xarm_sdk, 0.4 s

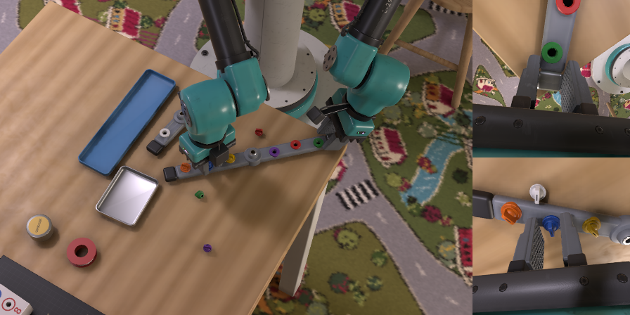R 764 -75 36, 0 0 -100, -70 72 0, 22. L 667 159 22, 15 -37 -92, -93 -37 0, 27. Camera 1473 47 1301, -50 -5 -87, -13 99 2
right.set_servo_cartesian([764.4, -74.7, 36.0, -180.0, 0.3, -135.7])
right.set_gripper_position(199)
left.set_servo_cartesian([666.9, 159.4, 21.8, -179.8, -23.7, -68.3])
left.set_gripper_position(246)

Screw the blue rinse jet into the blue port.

right.set_servo_cartesian([764.4, -74.8, 35.8, -180.0, 0.3, -87.2])
left.set_servo_cartesian([666.9, 159.4, 21.9, -179.7, -23.9, -68.3])
left.set_gripper_position(0)
